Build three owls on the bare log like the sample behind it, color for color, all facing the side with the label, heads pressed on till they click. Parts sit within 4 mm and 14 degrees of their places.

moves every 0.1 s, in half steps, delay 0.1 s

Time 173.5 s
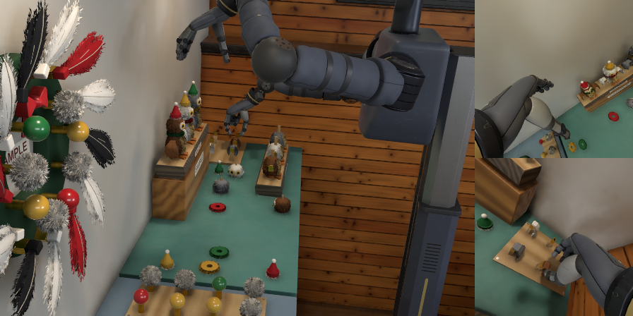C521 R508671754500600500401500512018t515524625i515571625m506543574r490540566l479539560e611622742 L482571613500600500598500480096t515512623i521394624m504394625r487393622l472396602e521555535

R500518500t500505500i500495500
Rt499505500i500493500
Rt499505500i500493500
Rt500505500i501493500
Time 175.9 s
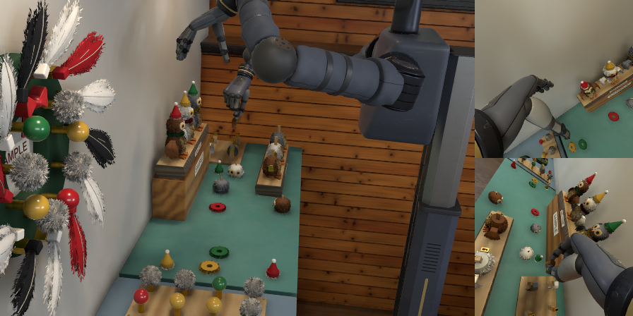C521 R509643717498600502460501408002t515535624i517559625m506545562r490542556l478542551e591614742 L482571613500600500598500480096t515512623i521394624m504394625r487393622l472396602e521555535

R521496438500432500500t503514495r500501499
R524498438500432500500
R527500440500432500500e461494483
R529502440500432500500e464476494
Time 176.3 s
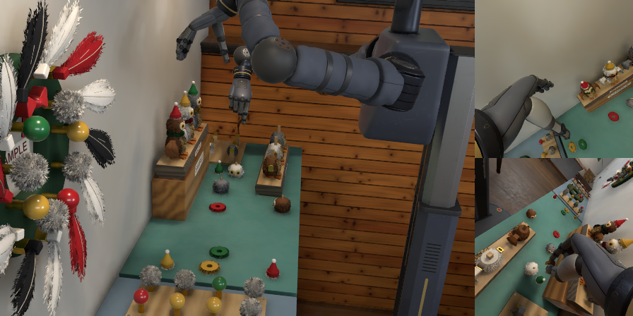C521 R513642706497600501504501400002t515535624i517559625m506545562r490543556l478542551e584614739 L482571613500600500598500480096t515512623i521394624m504394625r487393622l472396602e521555535

R531506441500432500500e465464501
R534510443500432500500e465462501
R536512444498432499500e465464497
R538514445498432499500e464468491
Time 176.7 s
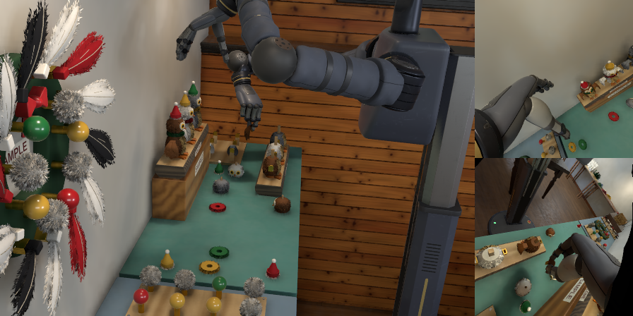C521 R520644693497600500554502416002t516535624i517559625m506545562r490543555l478542550e577607738 L482571613500600500598500480096t515512623i521394624m504394625r487393622l472396602e521555535

R542520446499432502500e463468488
R545526445499434502500e462468486
R546536450498436499500e465480480
R546546455498440499500e468494475
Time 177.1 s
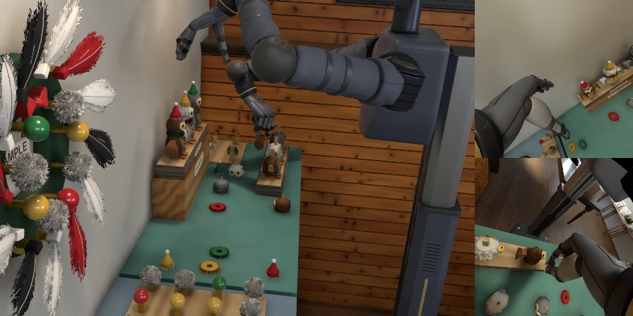C521 R530649679497600497591502459002t516535624i517559625m506545562r490543555l478542550e567599735 L482571613500600500598500480096t515512623i521394624m504394625r487393622l472396602e521555535

R534548468498458499500e479498481
R520540484500478500500e489504487
R509524496500490500500e497506494
R503508499
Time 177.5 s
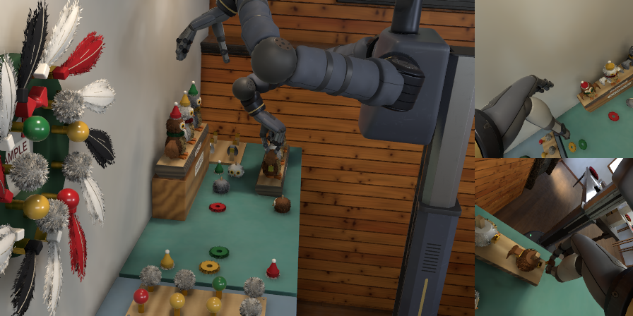C521 R536657673498600496599501485002t516535624i517559625m506545562r490543555l478542550e564600732 L482570613500600500598500480096t515512623i521394624m504394625r487393622l472396602e521555535

hold
hold
R500500500
R500506500
R500510500t503513496
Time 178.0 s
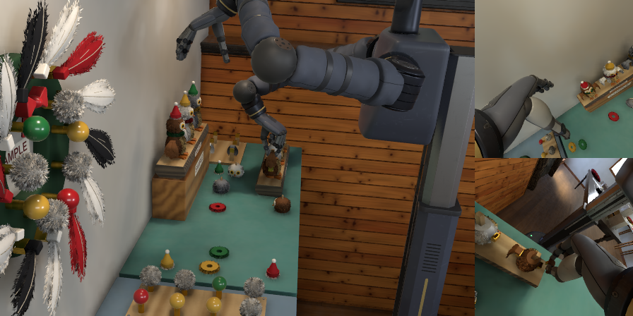C521 R537659673498600496599501486002t516535624i517559625m506545562r490543555l478542550e564600732 L482571613500600500598500480096t515512623i521394624m504394625r487393622l472396602e521555535

R500510500499500502500
R499510502
R501512503
R502512501497500501500
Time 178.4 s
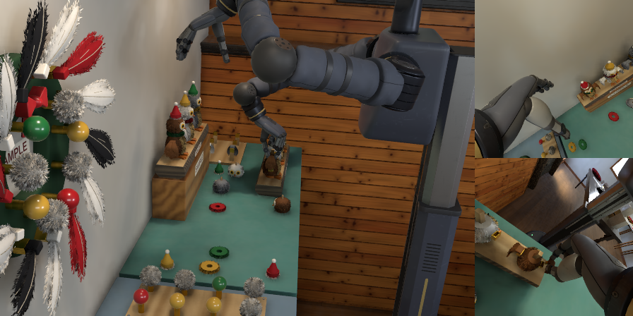C521 R537661673497600495599502486002t517535624i517559625m506545562r490543555l478542550e564601732 L482571613500600500598500480096t515512623i521394624m504394625r487393622l472396602e521555535

R500512500
R500510500
R500510500500498500500
R500510500
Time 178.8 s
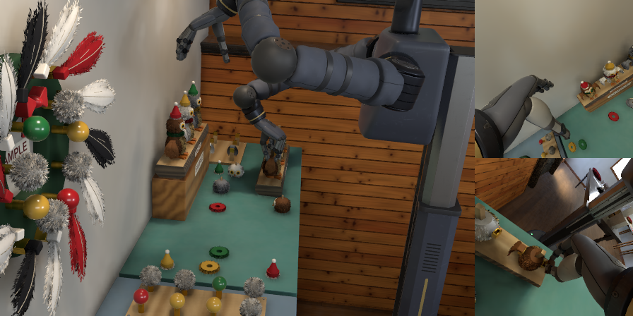C521 R537663673497600494599502486002t517535624i517559625m506545562r490543555l478542550e565602732 L482571613500600500598500480096t515512623i521394624m504394625r487393622l472396602e521555535

R500510500
R500510500
R500510500
R500510500
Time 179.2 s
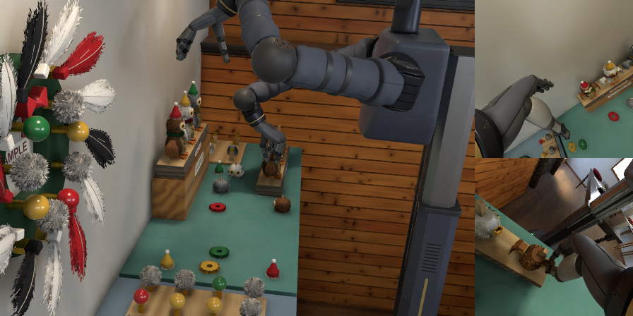C521 R537666674497600494599502487002t517535624i517559625m506545562r490543555l478542550e565603731 L482571613500600500598500480096t515512623i521394624m504394625r487393622l472396602e521555535

R500510500
R500510500
R500508500
R500506500
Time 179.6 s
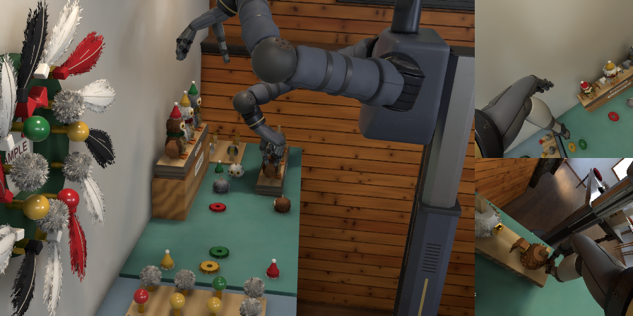C521 R536668674497600494599502487002t517535624i517559625m506545562r490543555l478542550e565604731 L482571613500600500598500480096t515512623i521394624m504394625r487393622l472396602e521555535

hold
Rt500513496
hold
hold
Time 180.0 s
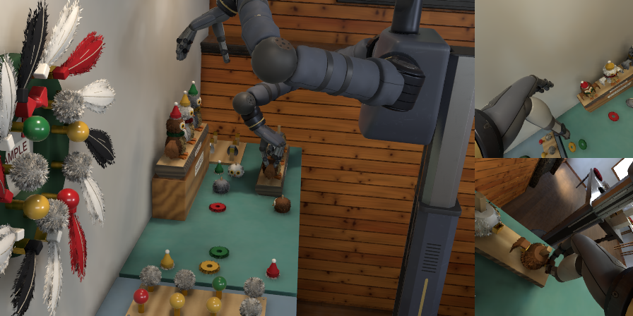C521 R536669673497600494599502487002t517535624i517559625m506545562r490543555l478542550e565604730 L482570613500600500598500480096t515512623i521394624m504394625r487393622l472396602e521555535

hold
R500498500t501508497i501491497
Rt500501500i500499500
R500498500t500499500i500501500
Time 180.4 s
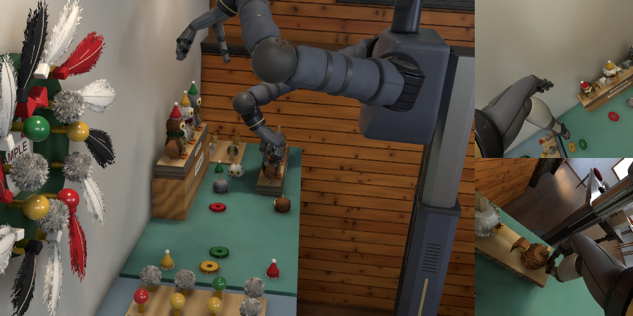C521 R537669673497600494599502487002t516535624i517559625m506545562r490543555l478542550e565604730 L482571613500600500598500480096t515512623i521394624m504394625r487393622l472396602e521555535

Rt500498500i500502500
Rt500497500i500503500
Rt500494500i499506500m500500502r500499501l500499501
Rt500494500r500499502l501497503
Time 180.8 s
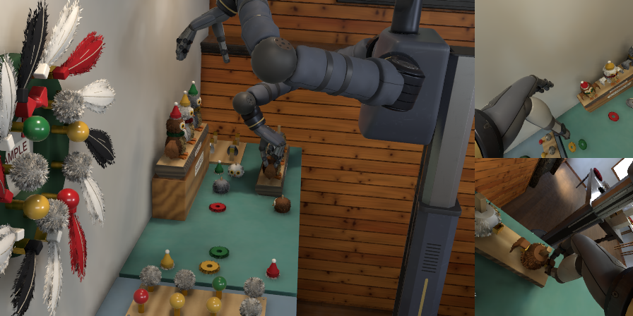C521 R536668674497600494599502487007t516532624i516562626m506545562r490543555l478542550e565604730 L482571613500600500598500480096t515512623i521394624m504394625r487393622l472396602e521555535

R500494500t500495500i499505500m500499507r500499505l500499504
R500480500t500495500i500505500m500497506r500499504l500499503
R500460504499506502500m500499506r500499507l500500506
R498436520500518500500m500500505r500499505
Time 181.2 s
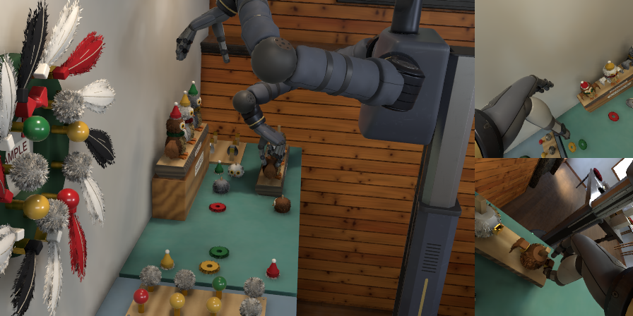C521 R536666674497600494599502487016t515525624i515569626m506543569r490541560l478540554e565604731 L482571613500600500598500480096t515512623i521394624m504394625r487393622l472396602e521555535

R496426537500534500500r500499504e525460541
R489436551501550498500
R485452560501562498500m500500501
R479466562501566498500
